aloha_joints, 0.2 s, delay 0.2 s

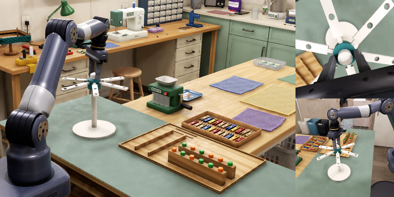R joints -23 48 43 7 92 -146, 581 254 270, -8 9 -99, 18 98 8, 43. Torso joints 581. Base. Camera -689 -1161 869, 71 61 -35, 66 -75 4
[-0.409, 0.832, 0.744, 0.114, 1.599, -2.550, 0.40, 0.581, 0.000, 0.000, 0.000]

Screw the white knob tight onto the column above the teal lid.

[-0.451, 0.816, 0.769, 0.007, 1.562, -2.859, 0.40, 0.581, 0.000, 0.000, 0.000]
